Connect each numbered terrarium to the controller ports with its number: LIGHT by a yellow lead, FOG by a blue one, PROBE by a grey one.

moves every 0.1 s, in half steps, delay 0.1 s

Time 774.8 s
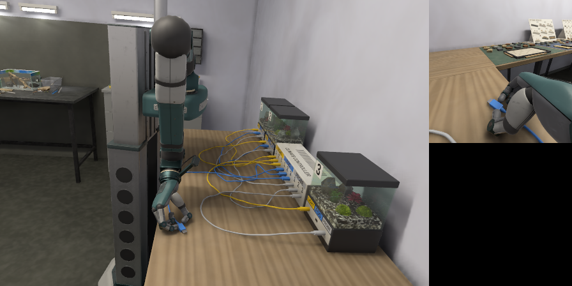C521 R486624405553573457437500422012t517522606i519554608m507543574e476505422

R500506500t500504500i500498498m500500497
R502506501t500504499
R500506500t500503499i501497498m500500497
Rm500500497
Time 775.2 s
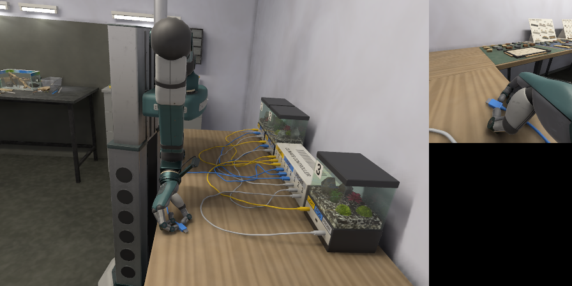C521 R486625405553573457437500422009t518525606i519553608m507543571e476506422

Ri501497499m500500497
Ri500497499m500500497
hold
Rt498503500i500495498
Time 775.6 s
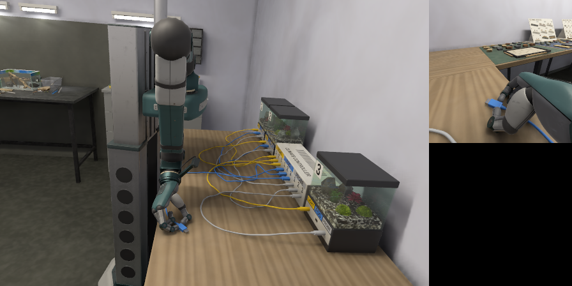C521 R486625405553573457437500422008t518525606i519553608m507544568e476506422

Rt499511497i502488493
Rt500520492i504481486m500501499
Rt501523489i505478482m500501498
Ri505476480m500500497
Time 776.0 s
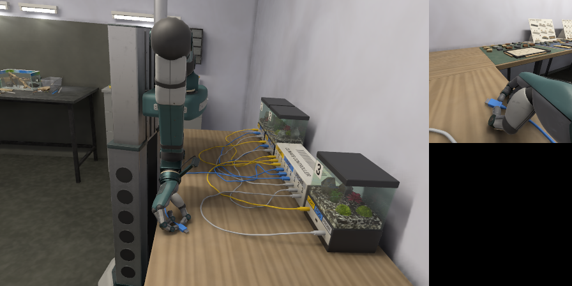C521 R486625405553573457437500422006t518528608i519555609m507544567e476506422

Rt501521486i506476478m500500497
Ri505476479m500501498
R501506498
R500496500
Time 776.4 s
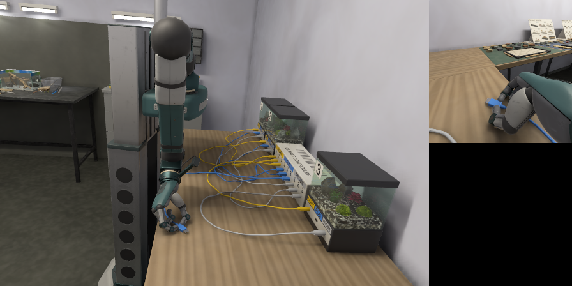C521 R486625405553573457437500422005t519530609i519555610m507545564e476506422

R503486500
R513468500500496500500
R527454502500492500500
R553446503500484503500
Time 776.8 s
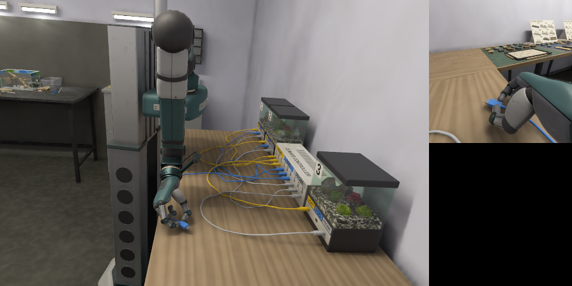C521 R487620405554573458439500421005t520531609i519556611m507545563e476502423

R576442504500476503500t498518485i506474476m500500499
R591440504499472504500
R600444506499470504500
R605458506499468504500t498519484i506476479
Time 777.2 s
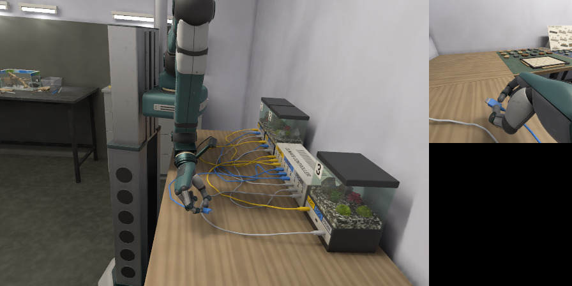C521 R503608407558575468454498411005t520530610i519555609m507545563e487487430

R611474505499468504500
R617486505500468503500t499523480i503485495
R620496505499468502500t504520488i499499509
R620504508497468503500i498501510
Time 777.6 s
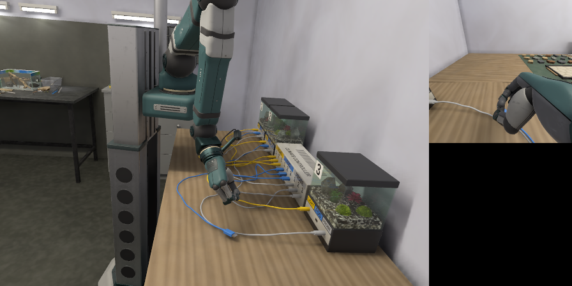C521 R527603408562576482475497403000t516539603i524534591m507545563e500478439

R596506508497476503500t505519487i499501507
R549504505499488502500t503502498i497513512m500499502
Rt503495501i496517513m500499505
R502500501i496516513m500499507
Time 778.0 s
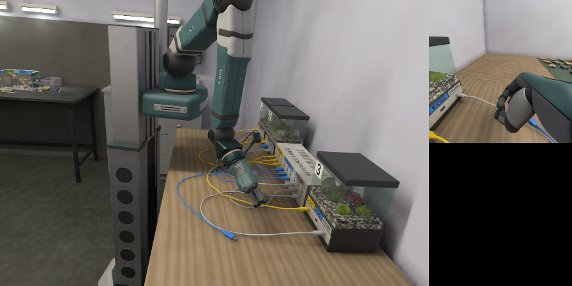C521 R542604409562577489489495401000t514540606i523536595m507545563e510479444

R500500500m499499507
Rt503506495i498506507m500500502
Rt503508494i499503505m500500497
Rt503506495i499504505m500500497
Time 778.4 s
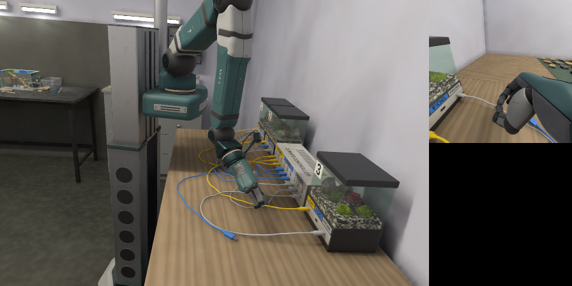C521 R542604409563577489489495401000t515535609i521543600m506544570e510479444

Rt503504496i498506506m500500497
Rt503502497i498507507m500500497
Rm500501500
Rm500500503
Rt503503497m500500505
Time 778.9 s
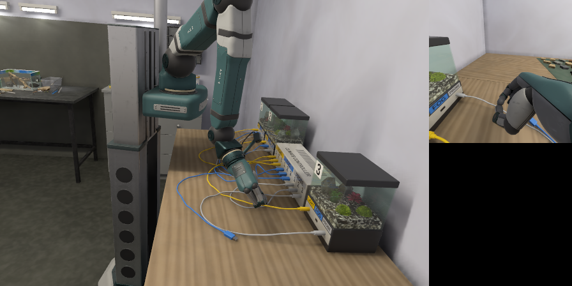C521 R542604409563577489489495401000t515534608i521543600m507544566e510479444

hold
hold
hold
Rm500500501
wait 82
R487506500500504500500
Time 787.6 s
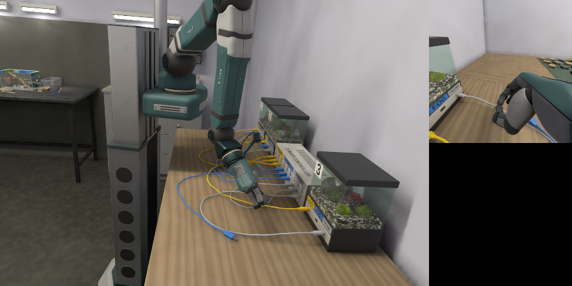C521 R542604409563577489489495401000t515534608i521543600m507544571e510479444

R469516500501508498500t503500498i498511507m500500501
R443530499502516494500t502495498i496520507m500500502
R423540498504522493500t501492498i496524506
R412546498504526493500t500491501m499500502
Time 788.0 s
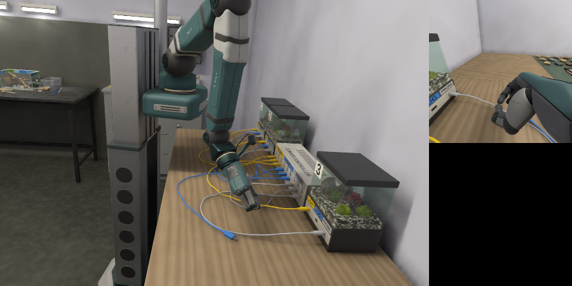C521 R536607409563576486483496402000t517533607i519553606m507544572e508482440

R413544500504526493500t500494501
R433534498502520494500t500498500
R456522499500514497500i500501500m500500501
R477512499t500500499
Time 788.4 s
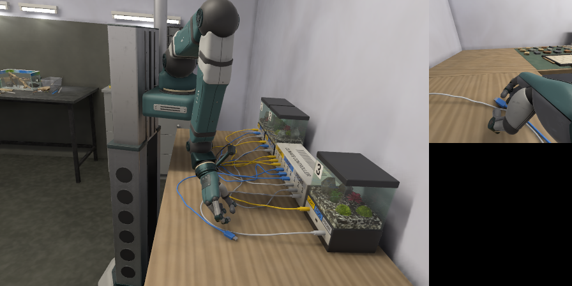C521 R520616408564573477466500406017t517524607i517569608m506544574e501493431

R490504499500502500500
hold
hold
hold
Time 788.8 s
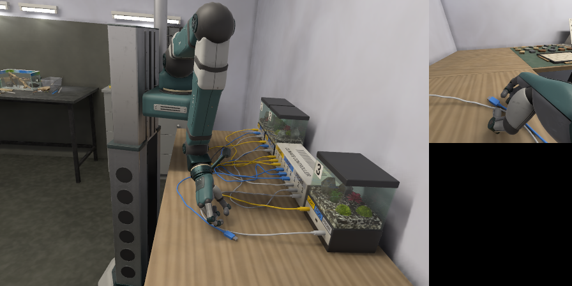C521 R517617408563573475463500407017t517525606i517569608m506544574e499496429

R508504481
R516510463
R518514460
R513516469
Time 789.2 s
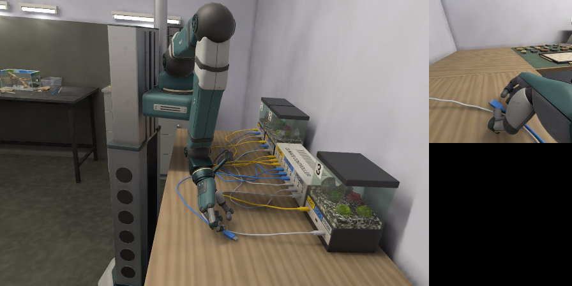C521 R518619405563573475463500407017t517525606i517569608m506544574e499496430

R507516482
R501516493
R500514497
R498510499
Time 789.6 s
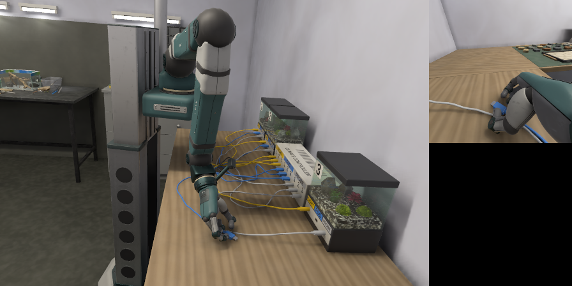C521 R520622400564573475463500407017t517525606i517569608m506544574e500499429

R498506499
R495502496
R494500492500502500500
R491500489500504500500
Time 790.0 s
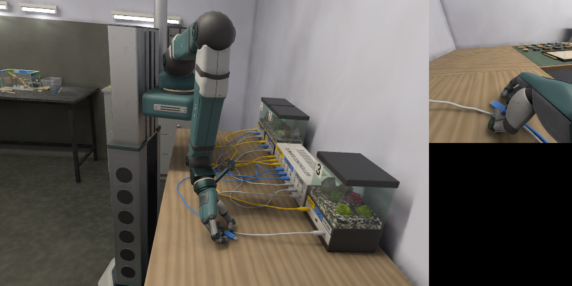C521 R520624399563573474463500407017t517525606i517569608m506544574e499500428

R491500492
R492500494
R495500496500502500500
R497500497
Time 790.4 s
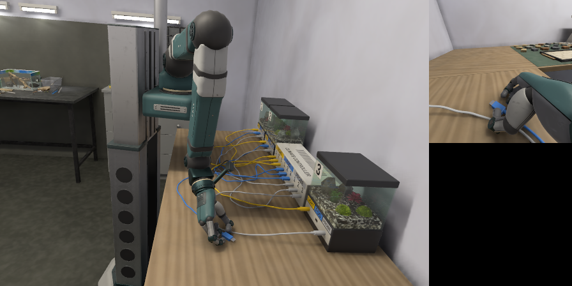C521 R518624398563573473461500408017t517525606i517569608m506544574e498500428

hold
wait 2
Rt501505500i501495500
R499500502
R497502503
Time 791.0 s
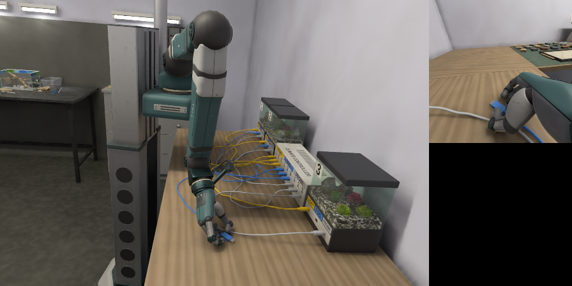C521 R518624398563573473461500408014t517526606i518567608m506544574e498500428

R499502504i500495500
Rt500501500i500495500
R499500502t499497500i500495500
Rt499496500i500495500
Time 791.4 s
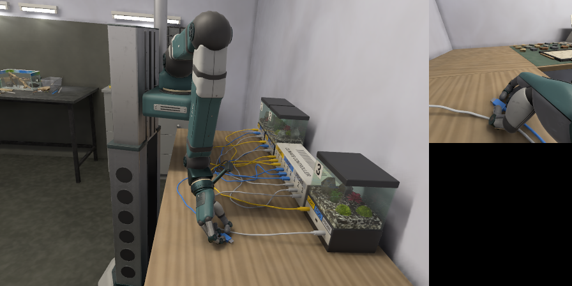C521 R517624398563573473461500408008t518530606i518561608m506544574e498500427

Ri500495500
Ri501495500
R500502500i501495500
R500504500i501495500
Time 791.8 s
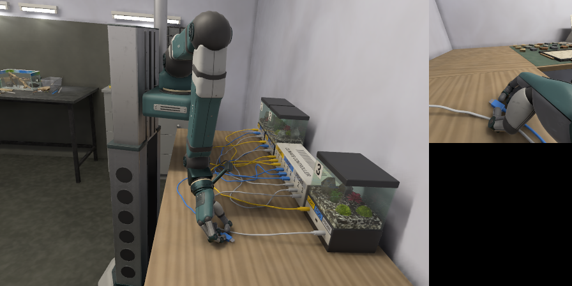C521 R517624398563573473461500408009t517526606i519556608m506544574e498500427

R500506500t500501499i500499499
R502506501t500503499i500499498m500500498
R502506501t500505499i500498498m500500497
R500506500
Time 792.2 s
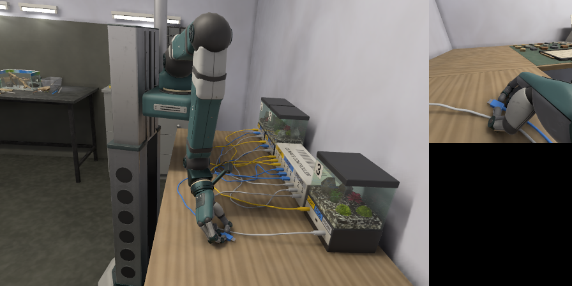C521 R517625398563573473461500408008t518527606i519555608m506544573e498501427

R500506500m500500497
R501506498i501496498m500500497
Rm500500497
hold
